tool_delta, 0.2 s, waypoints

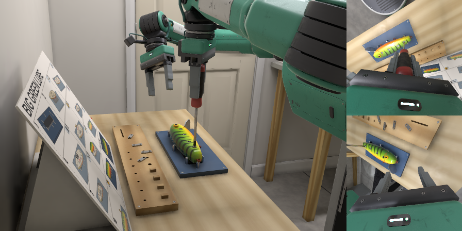R -31 276 992, 13 87 -48, -68 43 59, 70. L 62 209 751, 0 100 0, -36 0 -93, 29. Base. Camera 387, 1 34 94, 100 -3 0

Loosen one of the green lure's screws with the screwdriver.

R500500500 L500500502500500475490 B500500500
